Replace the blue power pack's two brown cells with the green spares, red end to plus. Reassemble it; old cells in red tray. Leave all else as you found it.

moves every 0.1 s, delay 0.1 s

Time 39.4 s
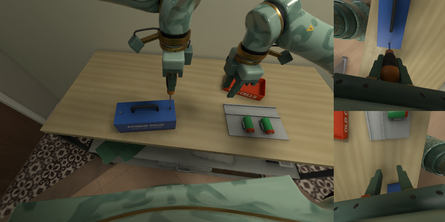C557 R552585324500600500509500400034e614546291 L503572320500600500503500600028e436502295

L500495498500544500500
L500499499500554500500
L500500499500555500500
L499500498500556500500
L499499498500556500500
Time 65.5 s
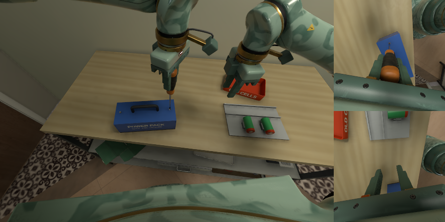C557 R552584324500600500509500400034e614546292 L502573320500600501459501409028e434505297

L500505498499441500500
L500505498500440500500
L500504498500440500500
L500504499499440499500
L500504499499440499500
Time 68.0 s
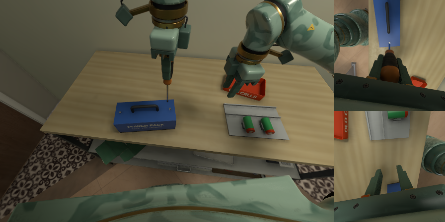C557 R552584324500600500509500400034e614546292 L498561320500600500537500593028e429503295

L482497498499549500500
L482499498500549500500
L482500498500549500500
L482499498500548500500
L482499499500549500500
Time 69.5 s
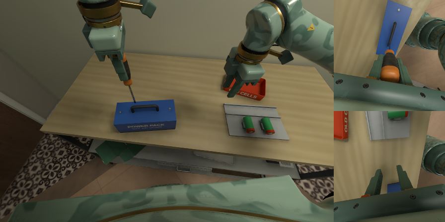C557 R552584324500600500509500400034e614546292 L469561318500600501504501400028e405499285

L483499498499549500500
L482499498500549500500
L482500499500549500500
L482502498500548501500
L484506498500545501500
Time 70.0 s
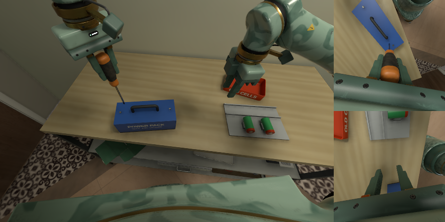C557 R552584324500600500509500400034e614546292 L459561317500600500422500437028e397500281

L486509499500541500500
L489510499500532500500
L492507499500521500500
L496503499500510500500
hold
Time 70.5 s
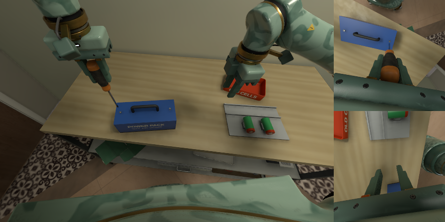C557 R552584324500600500509500400034e614546292 L453565317500600500400500492028e392502278

hold
hold
L500508499
L500516499
L500517500
L500514500
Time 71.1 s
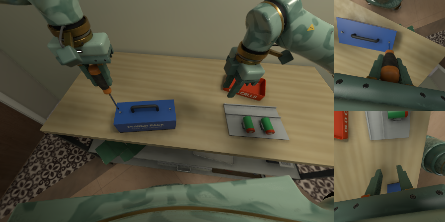C557 R552584324500600500509500400034e614546292 L453569317500600500400500493028e392504278

L500512499
L500510499
L500506499
L500506500
hold
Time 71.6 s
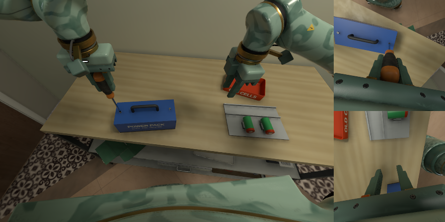C557 R552584324500600500509500400034e614546292 L453574317500600500400500493028e391506280

hold
L499506499500476500500e500502501
L499507499500451500500e499503501
L498507499500442500500
L498507499500442499500
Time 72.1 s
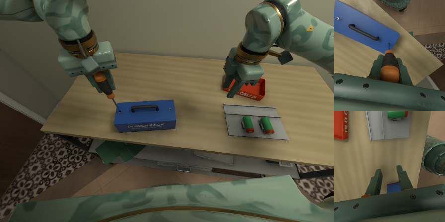C557 R552585324500600500509500400034e614546292 L453575317500600500414500448028e391507280

L499507499500442499500
L499507499499442500500
L499507499499441500500
L499507498500441500500
L499507498500442499500
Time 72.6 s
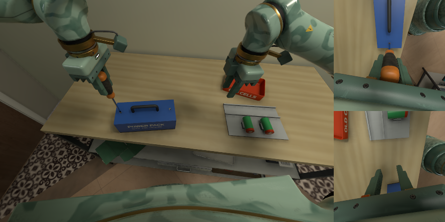C557 R552585324500600500509500400034e614546292 L452575317500600500497500400028e390510281

L500507499499441499500
L500507499499443499500
L501507499499442500500
L501507499499442499500
L500507499500442499500e500508502
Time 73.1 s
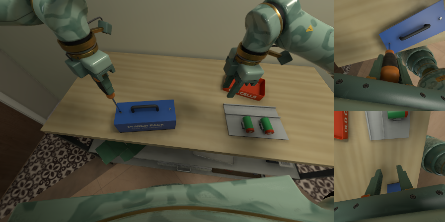C557 R552585324500600500509500400034e614546292 L453575316499600501588501452028e389513281

L500507500500442499500
L501507500499442499500
L501507500499442499500
L500507500500441499500
L500507501500442499500
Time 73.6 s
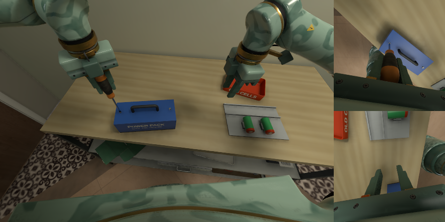C557 R552584324500600500509500400034e614546292 L453574316499600501583500556028e389516282

L500507501499442499500
L500507501500442499500
L499506501500446499500
L499500501500466499500
L499493500500491499500
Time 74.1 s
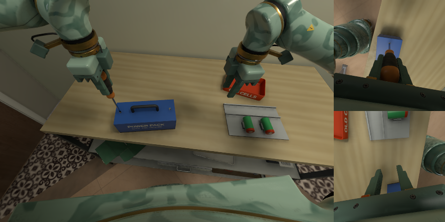C557 R552584324500600500509500400034e614546292 L453574317499600500490500600028e389521283

L500492499500521500500
L501495498500545500500
L501499498500554500500
L500499499500555500500
L499499499500556500500e501489498
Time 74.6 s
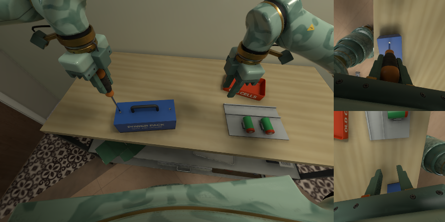C557 R552584324500600500509500400034e614546292 L453572316500600500535500594028e389519282

L499499499500556500500
L500499498500555500500
L500499499500556500500
L499499500501556500500
L499500499500556500500
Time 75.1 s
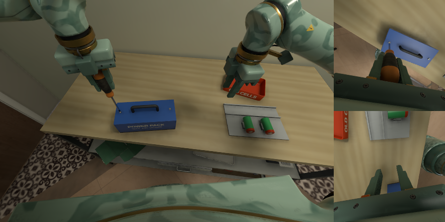C557 R552585324500600500509500400034e614546292 L453572316500600500599500515028e389514281

L499500499500556500500
L499499500500555500500
L499499500500556500500
L499499500500556500500
L499499500500556500500
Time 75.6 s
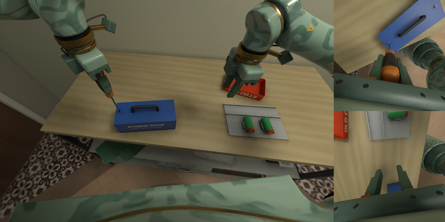C557 R552585324500600500509500400034e614546292 L452572316500600500551500414028e390510280

L500499500500556500500
L500499501500556500500e503492499
L500499501500555500500
L500499500500555500500
L500500500500556500500
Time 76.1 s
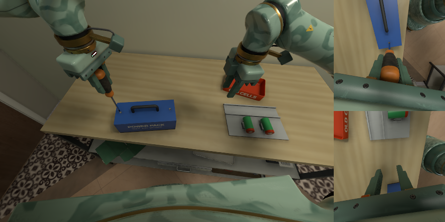C557 R552585324500600500509500400034e614546292 L452573317500600500449500414028e391508280

L501500500500556500500
L501500500500552500500
L500506500500532501500
L500512500500511501500
L500509499500502500500
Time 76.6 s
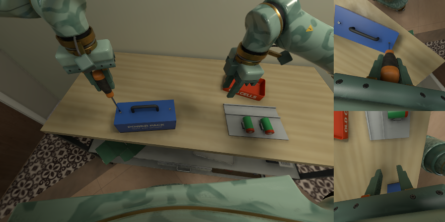C557 R552585324500600500509500400034e614546292 L453574317500600500402500479028e391507280

hold
hold
hold
L499506499500476500500
L499505499500452500500
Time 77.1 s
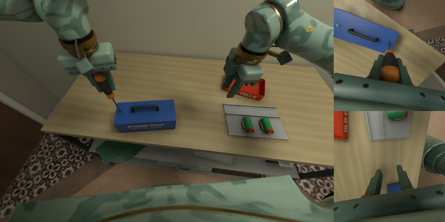C557 R552585324500600500509500400034e614546292 L453575317500600500402500480028e391507280

L499505499500444499500
L499505499500442499500
L499505499500443500500e498506501
L499505499500443500500e497505500
L499505499500442499500e497506500
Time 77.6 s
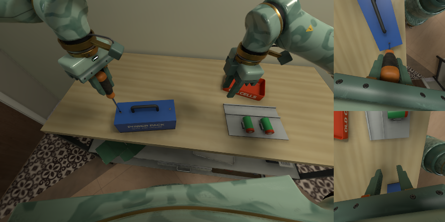C557 R552585324500600500509500400034e614546292 L452574317500600500463500407028e390509281

L499505498500443499500
L500505498500443500500
L501505499499442500500
L501505499499443500500
L500505499500443499500
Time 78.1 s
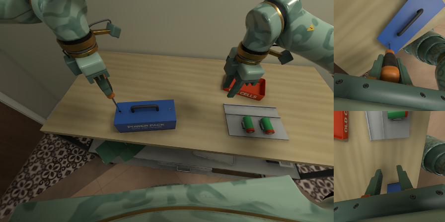C557 R552584324500600500509500400034e614546292 L453574316499600500564501424028e390512281

L500505499500442499500
L500505500499443499500
L501505500499442499500
L501505500500443499500
L501505500500442499500
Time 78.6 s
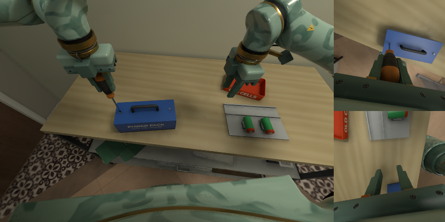C557 R552584324500600500509500400034e614546292 L453574316500600500598500519028e389516282

L500505500500443499500
L500505501500443499500
L500505501499443499500
L500505501500443499500
L500504501500446499500e499508501
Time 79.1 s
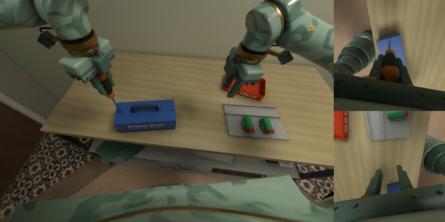C557 R552584324500600500509500400034e614546292 L453574317500600500530500595028e389521283

L499498500500467499500
L500491500500492500500
L500490499500521500500
L501495498500544500500
L500499498500553500500
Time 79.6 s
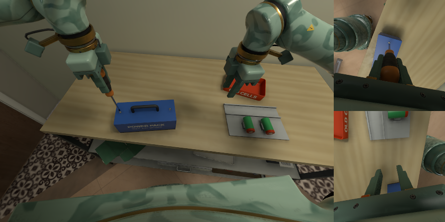C557 R552584324500600500509500400034e614546292 L453572316500600500495500600028e389520283

L500499499500555500500
L500499499500556500500
L499499499500556500500
L499500498500556500500
L499499499501555500500
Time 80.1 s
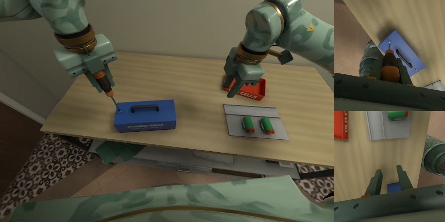C557 R552584324500600500509500400034e614546292 L453572316500600500590500544028e389515281

L499499499500555500500
L499499499500556500500
L499500500500556500500
L499499500500555500500
L500499500500556500500
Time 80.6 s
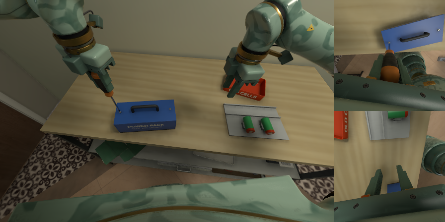C557 R552585324500600500509500400034e614546292 L453572316500600500588500452028e389513280

L500499500500556500500
L499499500500556500500
L499499500500556500500
L500500500500556500500e501493498
L500499501500556500500
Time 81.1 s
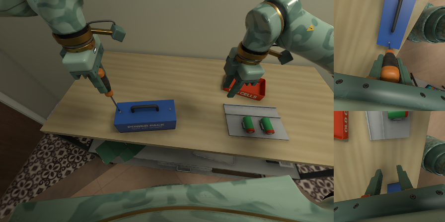C557 R552585324500600500509500400034e614546292 L452572316500600500500500400028e390510280

L500499500500555500500
L500499500500556500500
L500499500500556500500
L501500500500552500500
L501507500500533500500
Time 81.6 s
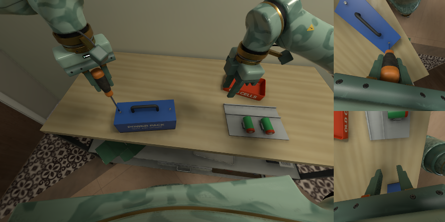C557 R552584324500600500509500400034e614546292 L452572317500600500412500452028e391507279

L500512500
L500509500
L500504499500500500500
hold
hold
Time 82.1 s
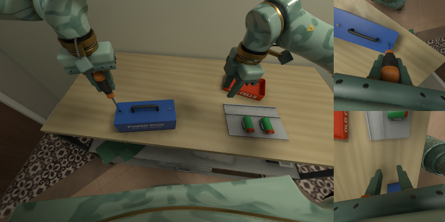C557 R552584324500600500509500400034e614546292 L453574317500600500402500479028e391508280

L499504499500476500500
L499504499500452500500
L499504499500444500500
L499504499500443500500e499504501
L499504498500442500500
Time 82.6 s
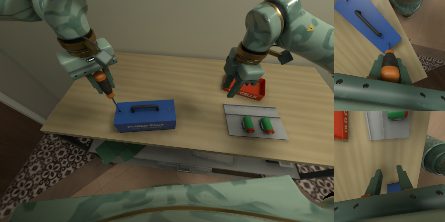C557 R552584324500600500509500400034e614546292 L453574317500600500436500423028e391509280

L499504498500443500500
L499504498500444499500
L499504499500443499500
L500505499499442500500
L500505499499443500500
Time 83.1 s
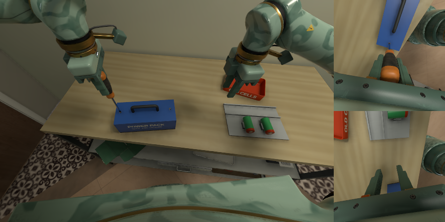C557 R552585324500600500509500400034e614546292 L452574316500600501527501404028e389512280

L500505499500443500500
L500505499500443499500
L500505499500443499500
L501505499499444500500
L501505500499443500500
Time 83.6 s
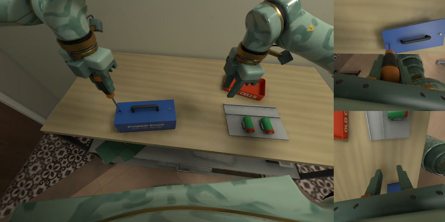C557 R552585324500600500509500400034e614546292 L453574316500600501597500477028e389516282

L501505500499443499500e500507502
L500505500500443499500e499507501
L500505500500443499500e499511502
L500505500500442499500
L500505501500442499500
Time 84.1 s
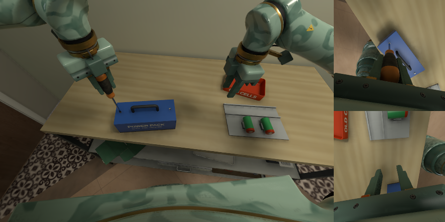C557 R552584324500600500509500400034e614546292 L453574316500600501559500581028e389520283

L500505501500443499500
L500504501500447499500
L500497500500466499500
L500491500500492499500
L500491499500521500500
